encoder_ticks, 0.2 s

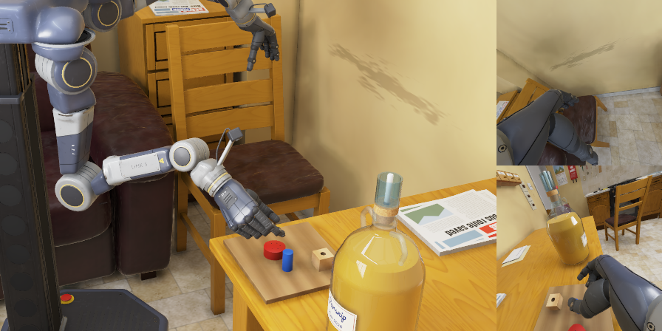R joints -35 5 53 109 -22 -54 84, 521 -375 132, 77 10 -62, 12 -99 0, 24, tips 15 20 124, 15 74 126, 7 44 74, -10 40 66, -21 39 60. L joints 43 96 -83 100 62 -103 103, 519 236 271, 3 -5 -100, -63 -77 2, 96, tips 15 12 123, 21 -106 124, 4 -106 125, -13 -107 122, -28 -104 102. Torso joints 549. Base. Camera 398 -1660 950, 4 88 -47, 100 -3 2
1654,2104,2654,3289,1796,1431,2999,24,15,20,124,15,74,126,7,44,74,-10,40,66,-21,39,60,2541,3145,1109,3185,2750,874,3220,96,15,12,123,21,-106,124,4,-106,125,-13,-107,122,-28,-104,102,549,0,0,2048

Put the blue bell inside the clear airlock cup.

1633,2060,2641,3269,1776,1456,3068,25,15,19,124,15,74,125,7,44,74,-10,40,67,-21,39,60,2541,3145,1109,3185,2749,874,3220,96,15,12,123,21,-106,124,4,-106,125,-13,-107,122,-28,-104,102,549,0,0,2048
